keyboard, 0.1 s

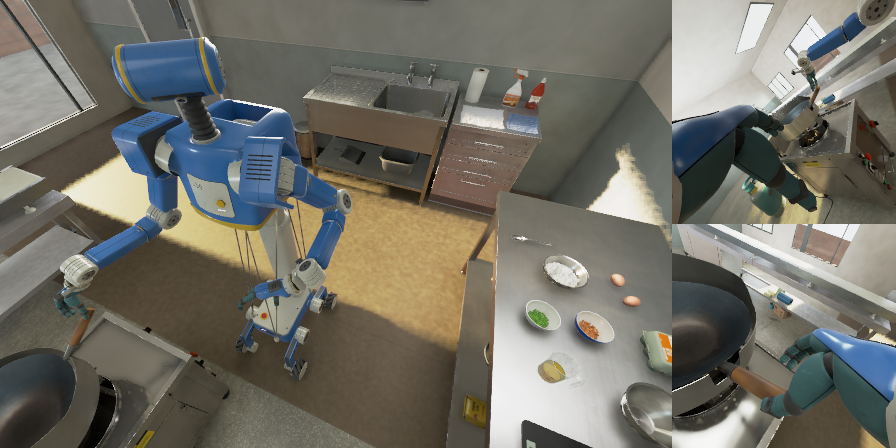R -951 927 412, 3 91 -41, -98 12 18, 60, tips 15 10 124, 21 84 125, 4 84 125. L -273 847 407, -45 88 -14, 84 47 26, 96, tips 15 12 123, 21 -106 124, 4 -106 125. Base. Camera 1724, -2 75 67, 100 2 0

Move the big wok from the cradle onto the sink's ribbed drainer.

R> a3 f5 s8 x1
